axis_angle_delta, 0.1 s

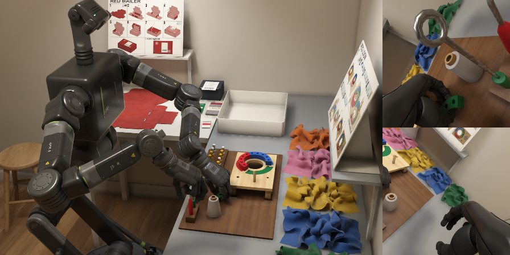R 456 -351 210, 0 0 -100, 98 18 0, 30, tips 15 24 124, 23 69 126, 6 69 125, -10 40 66, -21 39 59. L 496 -83 29, 10 24 -97, -92 40 0, 17, tips 16 -31 124, 24 -63 125, 7 -63 126, -10 -40 62, -21 -39 56. Base. Camera 767 -1459 1039, -23 86 -46, 97 23 -5

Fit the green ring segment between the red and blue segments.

right position: 0.0 0.0 0.0; gripper: 2.9; thumb: 0.0 0.0 0.0; middle: 0.0 -0.1 0.0; ring: 0.0 0.0 0.0; little: -0.1 0.0 0.0
left position: 0.1 0.0 2.0; rotation: 0.04 0.04 -1.00 1.5; gripper: 0.2; thumb: 0.2 -1.9 -0.7; index: -0.1 1.0 -0.3; middle: -0.1 1.2 -0.5; ring: 0.0 0.0 -0.3; little: 0.1 0.0 -0.1
base: 0.0 0.0 0.0
